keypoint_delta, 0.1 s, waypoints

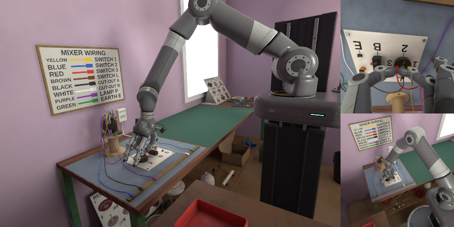R -143 385 813, -15 99 4, -57 -5 -82, 3, tips 0 -14 158, 30 95 176, 0 11 161, -30 95 176. Base. Camera 424, -2 25 97, 100 7 0

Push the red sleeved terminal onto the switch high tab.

R500499500497500497502500504t500517490i500501499m500476484r500500500 B500500499
